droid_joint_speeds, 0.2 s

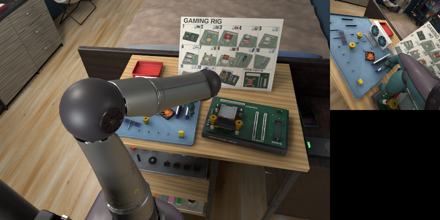R joints -35 6 -56 115 48 49 -83, 460 -24 133, 0 0 -100, 82 57 0, 35, tips 15 22 124, 24 72 126, 6 72 125, -10 40 66, -21 39 60. Torso joints 560. Base. Camera -109 -193 774, 62 28 -73, 33 -94 -8

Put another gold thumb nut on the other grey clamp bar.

[-0.42, -0.14, 0.35, 0.18, -0.27, -0.55, 0.64, 0.64, 0.000, 0.000, 0.000, 0.000, 0.000, 0.000, 0.000, 0.000, 0.000, 0.000, 0.000, 0.000, 0.000, 0.000, 0.000, 0.000, 0.000, 0.000, 0.00]
